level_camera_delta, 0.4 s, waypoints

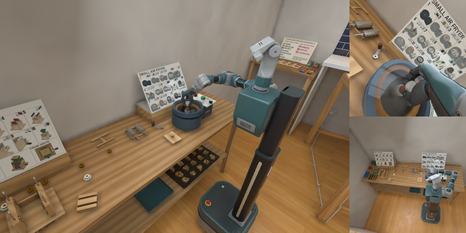R 120 649 1129, 8 100 0, -82 6 57, 15, tips 15 33 123, 23 59 124, 6 66 125, -10 43 56, -22 42 50. Base. Camera 815, 3 55 83, 100 -5 0

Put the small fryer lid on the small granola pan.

R498504502500500500485t498521492i500500500m499486495r500499500l501498501 B500500500
